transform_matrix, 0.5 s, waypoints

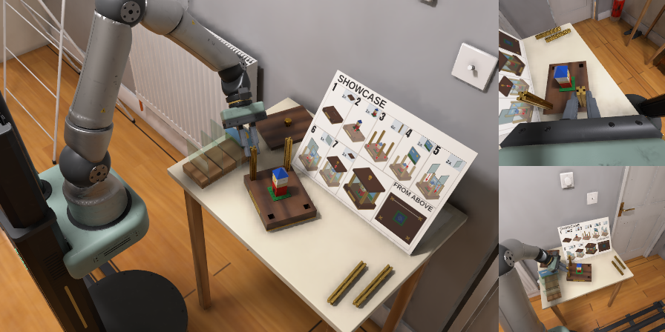R 409 -181 932, -26 -65 -71, -93 38 -1, 14. Camera -221 -863 1850, 46 51 -72, 74 -67 1
matrix: -0.272 -0.925 -0.264 0.409 -0.655 0.379 -0.654 -0.181 0.705 -0.005 -0.709 0.932; gripper: 0.014

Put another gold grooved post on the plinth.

matrix: -0.272 -0.925 -0.264 0.409 -0.655 0.379 -0.654 -0.181 0.705 -0.005 -0.709 0.931; gripper: 0.034
